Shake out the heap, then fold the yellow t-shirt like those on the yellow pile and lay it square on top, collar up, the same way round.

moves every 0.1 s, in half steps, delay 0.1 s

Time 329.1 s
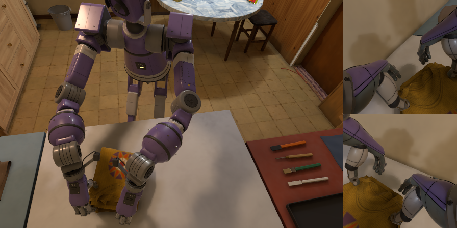C553 R442703303516597516503515401063t515508624i521586625m504586625r488586621e408661390 L472703297488598519524485596062t515492624i521415625m504414625r487414621e525651374

R494458500 L507458509497500501500
R492458504497500501500 L507458515497500501500
R493460512496500500500e473492503 L509458521497500501500
R494456528 L514456531496500500500
R492458544496500500500 L517458541496500500500
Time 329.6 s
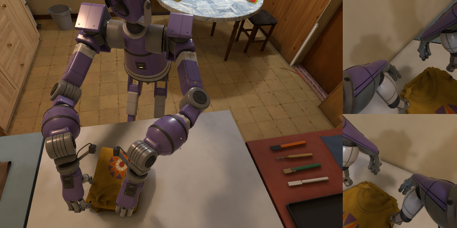C553 R440690305515598512503512401063t515508624i521586625m504586625r488586621e402658391 L474690301488598515524488596062t515492624i521415625m504414625r487414621e537647375

R491464552496500500500 L519466546496500500500
R492472555496500500500 L520472548
R492478555496500500500 L520478550497502501500
R492484555 L520482550496502500500e551496519
R492488555498500499500 L520486550496500500500e548494520
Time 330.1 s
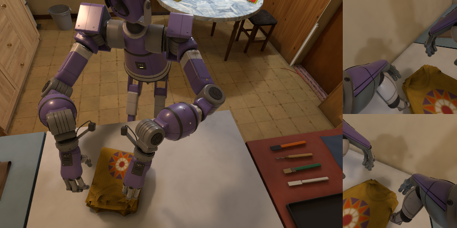C553 R437682319514599507502506400063t515508624i521586625m504586625r488586621e390663398 L479682314487599510525493597062t515492624i521415625m504414625r487414621e551646380

R494490551496498500500 L518488548497500501500
R492492548496498500500 L517492547497500501500
R494494545498500499500 L515496544497500501500
R495496543498500499500 L515498540498500499500
R497498537 L513498535498500499500
